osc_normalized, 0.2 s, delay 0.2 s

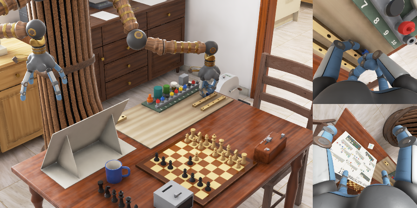R 450 -498 1089, 0 0 -100, 0 100 0, 195, tips 0 -110 179, 109 0 179, 0 109 179, -109 0 179. L 657 442 779, 0 0 -100, -100 0 0, 0, tips 0 -16 154, 35 0 179, 0 24 112, -35 0 179. Base. Camera 2087 -1455 2042, -61 62 -49, 72 70 -1

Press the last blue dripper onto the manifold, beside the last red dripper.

[0.000, 0.000, 0.000, 0.000, 0.000, 0.000, -1.00, 0.000, 0.000, 0.000, 0.000, 0.000, 0.000, 0.000, 0.000, 0.000, 0.000, 0.000, 0.000, 0.000, 0.000, 0.000, 0.000, 0.000, 0.000, 1.00, 0.000, 0.000, 0.000, -0.014, 0.000, 0.001, 0.000, 0.000, 0.000, 0.012, 0.000, 0.000, 0.000, 0.000, 0.000]
